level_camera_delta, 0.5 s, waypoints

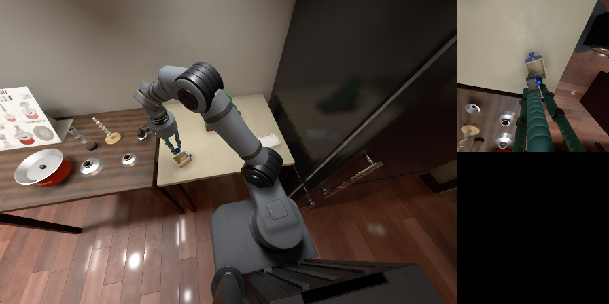R -256 628 430, -1 100 1, 93 1 -37, 33. Camera 1542, 0 84 54, 100 0 0

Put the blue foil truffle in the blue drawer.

R500555498499500499499
